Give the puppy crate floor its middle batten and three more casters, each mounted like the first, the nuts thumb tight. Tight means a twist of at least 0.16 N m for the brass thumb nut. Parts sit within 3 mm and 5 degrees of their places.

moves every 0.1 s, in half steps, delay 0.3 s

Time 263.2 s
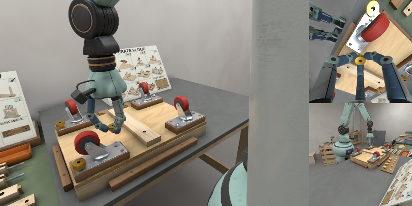C522 R471556347500600500434500576023t500481646i516509646m482510646e516422328

Ri490496496m511492495
R500500500
R499506497
R497514496
R497516496
R498514499
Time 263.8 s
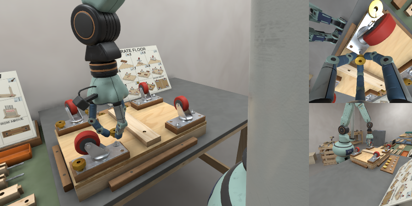C522 R472557347500600500434500576023t500481646i516510646m481510647e515422328

R500514500
R500512500499504502500i491494495m512493494
R500506500499516502500
R500502500500532500500
R500504500500550500500
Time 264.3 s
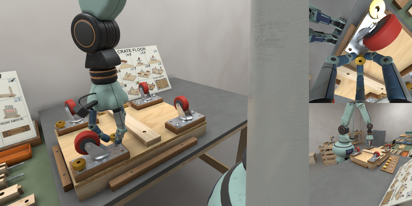C522 R471561346500600500434500576023t500481646i515510646m481510647e512424329

R499502502500560500500
R499502502500558500500
R498502499500548500500
R498496499500528500500
R498492499
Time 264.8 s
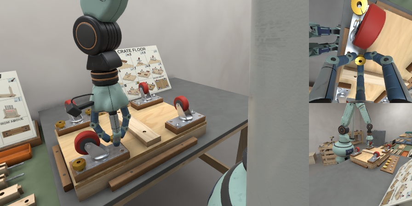C522 R471562346500600500464500593023t500481646i516509646m482510646e512424330

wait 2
R500498500t500506498i492497497m509494496
R500500500t500502499i497499499m503498499
Rt500499500i501501500m499501500
Rt500497500i503501500m497502500
R500492500t500497500i503501500
